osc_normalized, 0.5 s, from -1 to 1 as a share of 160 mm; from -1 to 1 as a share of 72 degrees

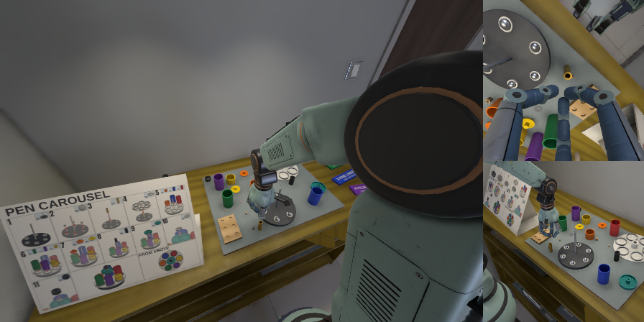R 356 -23 116, 0 0 -100, -15 99 0, 8, tips 0 -17 144, 9 5 142, -9 5 142. Base. Camera 51 177 649, 72 -30 -62, -38 -93 0

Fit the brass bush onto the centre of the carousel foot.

[-0.077, -0.005, -0.110, 0.000, 0.000, 0.000, 0.62, 0.000, -0.027, 0.014, 0.053, 0.033, 0.026, -0.049, 0.030, 0.026, 0.000, 0.000, 0.000]
